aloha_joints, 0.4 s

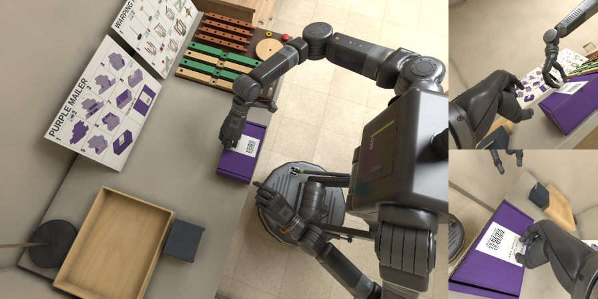R joints 69 31 -78 90 89 -58 -32, 462 -23 96, 0 0 -100, 10 99 0, 26, tips 14 26 124, 21 67 125, 4 68 126, -13 68 122, -27 71 110. L joints -34 30 -7 139 9 -6 10, 332 148 154, 74 -35 -57, -52 25 -82, 33, tips 15 -14 124, 15 -80 125, 7 -43 74, -10 -40 66, -21 -39 60. Torso joints 323. Base. Camera 403 314 999, 9 -30 -95, -95 -30 0
[-0.596, 0.515, -0.116, 2.433, 0.157, -0.099, 0.179, 0.34, 0.015, -0.014, 0.124, 0.015, -0.080, 0.125, 0.007, -0.043, 0.074, -0.010, -0.040, 0.066, -0.021, -0.039, 0.060, 1.199, 0.534, -1.354, 1.574, 1.557, -1.013, -0.557, 0.28, 0.014, 0.026, 0.124, 0.021, 0.067, 0.125, 0.004, 0.068, 0.126, -0.013, 0.068, 0.122, -0.027, 0.071, 0.110, 0.323, 0.000, 0.000, 0.000]

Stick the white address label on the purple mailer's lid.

[-0.596, 0.516, -0.115, 2.436, 0.158, -0.101, 0.180, 0.34, 0.015, -0.014, 0.124, 0.015, -0.080, 0.125, 0.006, -0.044, 0.074, -0.010, -0.040, 0.066, -0.021, -0.039, 0.060, 1.205, 0.785, -1.298, 1.790, 1.614, -0.966, -0.501, 0.52, 0.015, 0.014, 0.124, 0.021, 0.079, 0.125, 0.004, 0.080, 0.125, -0.013, 0.080, 0.122, -0.027, 0.082, 0.110, 0.322, 0.000, 0.000, 0.000]
